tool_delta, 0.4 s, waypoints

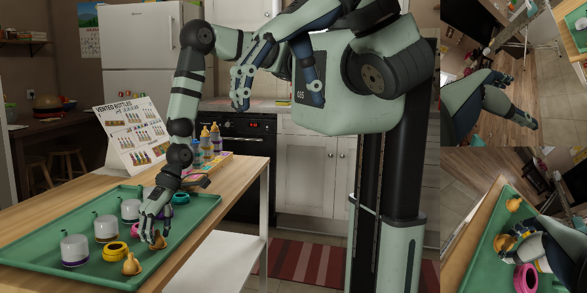R -153 413 847, 0 100 1, -63 1 -78, 33, tips 13 16 105, 19 62 105, 5 62 105, -9 34 56. L 68 48 445, 0 100 0, 96 0 27, 81, tips 13 10 103, 18 -89 104, 3 -90 105, -11 -90 102. Base. Camera 442, 0 23 97, 100 1 0

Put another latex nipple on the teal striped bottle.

R501500508500500500477t501513497i500493499m500492499r500500497 L500500500500500500500 B500500500
